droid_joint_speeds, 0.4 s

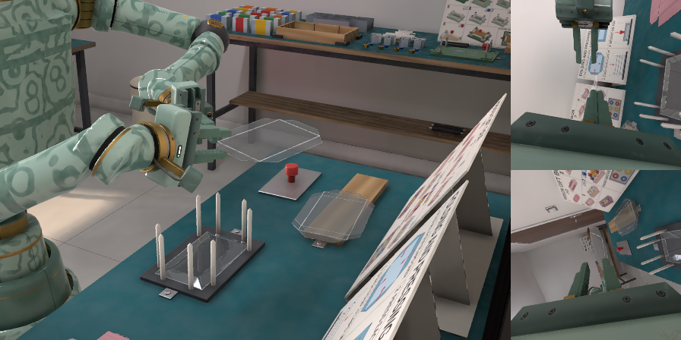R joints 52 30 -32 90 117 -64 62, 595 -78 244, 31 92 -23, -12 -20 -97, 24. L joints 80 36 -98 122 -3 -66 25, 538 13 218, 85 -52 -11, -11 3 -99, 0. Torso joints 302. Base. Camera 983 -849 583, -36 84 -41, 92 40 2

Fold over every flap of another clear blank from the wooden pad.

[-0.30, -0.39, 0.23, -0.31, 0.24, 0.13, -0.70, 0.78, 0.00, 0.00, 0.00, 0.00, 0.00, 0.00, 0.00, 1.00, 0.000, 0.000, 0.000, 0.000]
